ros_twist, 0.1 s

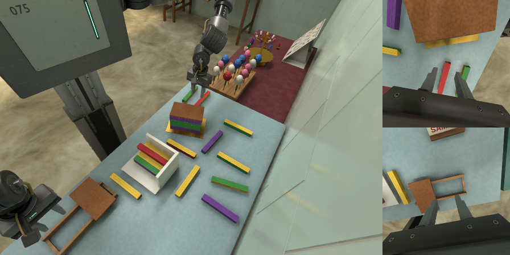R 379 -290 157, 0 0 -100, 22 -98 0, 42. L 246 424 119, 0 0 -100, -97 -24 0, 42. Base. Camera 708 -108 741, -41 45 -79, 69 72 5

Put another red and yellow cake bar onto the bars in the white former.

right_twist: {linear: {x: 0.000, y: 0.000, z: 0.000}, angular: {x: 0.00, y: 0.00, z: 0.00}}
right_gripper: {position: 0.042}
left_twist: {linear: {x: -0.016, y: 0.021, z: -0.113}, angular: {x: 0.00, y: 0.00, z: 0.00}}
left_gripper: {position: 0.042}
cmd_vel: {linear: {x: 0.000, y: 0.000}, angular: {z: 0.00}}
